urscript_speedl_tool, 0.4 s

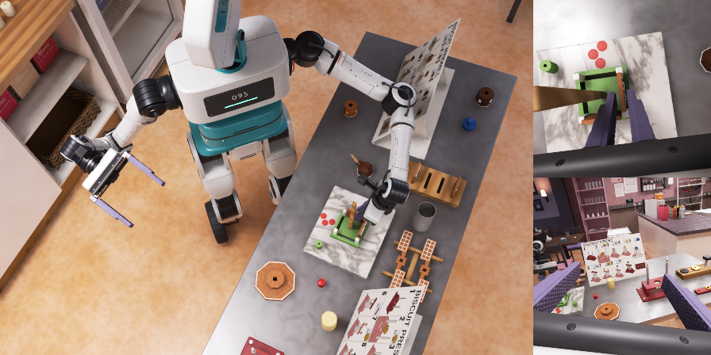R -425 1330 637, 79 16 -60, -62 27 -74, 128. L 179 1638 722, -30 94 16, 45 -1 89, 17. Base. Camera 1725, -6 88 47, 100 7 0

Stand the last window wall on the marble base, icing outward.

speedl(in_tool([0.000, 0.000, 0.000, 0.00, 0.00, 0.00]), a=5) # right
rq_move(0) # right
speedl(in_tool([0.022, 0.019, -0.093, -0.04, -0.07, -0.74]), a=5) # left
rq_move(221) # left
set_base([0.000, 0.000, 0.000])
